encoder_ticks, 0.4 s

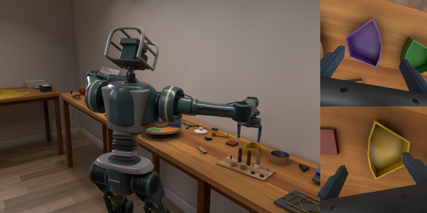R joints 69 83 -73 86 -92 86 7, 406 -540 939, 0 0 -100, -8 -100 0, 101. L joints 104 44 -112 81 102 -80 4, 538 282 973, 0 0 -100, 49 87 0, 101. Torso joints 405. Base. Camera -1247 -729 1530, 88 40 -25, 41 -91 0
2838,2991,1220,3024,1000,3032,2127,101,3232,2544,771,2964,3211,1139,2096,101,405,0,0,2048

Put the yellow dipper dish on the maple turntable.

2827,3000,1222,2973,1009,3021,2204,101,3232,2544,771,2964,3211,1139,2096,101,405,0,0,2048
